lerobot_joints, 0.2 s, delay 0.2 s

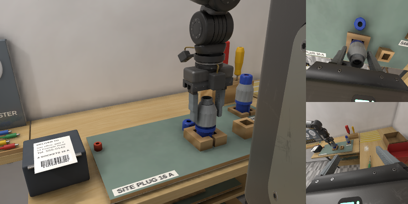R joints 99 129 -79 130 -37 31 -93, 320 -504 382, 82 47 -34, 49 -87 -1, 110. L joints 94 7 -112 74 -70 10 0, 585 94 92, 0 0 -100, 37 -93 0, 61. Torso joints 748. Camera 21 225 355, 93 0 -37, -1 -100 -3
{"right_j1.pos": 99.4, "right_j2.pos": 129.3, "right_j3.pos": -79.1, "right_j4.pos": 130.4, "right_j5.pos": -36.6, "right_j6.pos": 30.9, "right_j7.pos": -92.9, "right_grip.pos": 100, "left_j1.pos": 94.2, "left_j2.pos": 6.6, "left_j3.pos": -112.2, "left_j4.pos": 73.5, "left_j5.pos": -70.1, "left_j6.pos": 9.9, "left_j7.pos": -0.5, "left_grip.pos": 56, "t1.pos": 747.7}

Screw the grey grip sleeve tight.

{"right_j1.pos": 99.3, "right_j2.pos": 129.3, "right_j3.pos": -79.1, "right_j4.pos": 130.4, "right_j5.pos": -36.6, "right_j6.pos": 30.9, "right_j7.pos": -92.9, "right_grip.pos": 100, "left_j1.pos": 94.0, "left_j2.pos": 6.5, "left_j3.pos": -111.7, "left_j4.pos": 73.2, "left_j5.pos": -70.7, "left_j6.pos": 9.7, "left_j7.pos": 54.8, "left_grip.pos": 56, "t1.pos": 747.0}
